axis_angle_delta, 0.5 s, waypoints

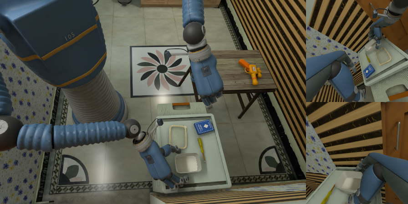R 945 -68 984, 49 53 -70, 73 -68 0, 102, tips 26 11 198, 41 138 200, 11 141 200, -18 65 105. L 835 235 1131, 20 30 -93, -83 55 -1, 58, tips 27 -17 198, 27 -132 200, 11 -70 120, -18 -64 106. Camera 883 -264 1835, -27 38 -89, 76 65 5

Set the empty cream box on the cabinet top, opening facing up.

right position: -2.6 -1.0 5.8; rotation: -0.23 0.10 0.97 0.1; gripper: 10.1; thumb: 0.0 0.1 0.0; index: 0.0 0.0 0.0; middle: 0.0 -0.3 0.0; ring: 0.0 0.0 0.0
left position: 0.0 0.0 0.0; rotation: -0.14 0.82 -0.56 0.4; gripper: 5.7; thumb: 0.0 0.0 0.0; index: 0.0 0.0 0.0; middle: 0.0 0.1 0.1; ring: 0.0 0.0 0.0
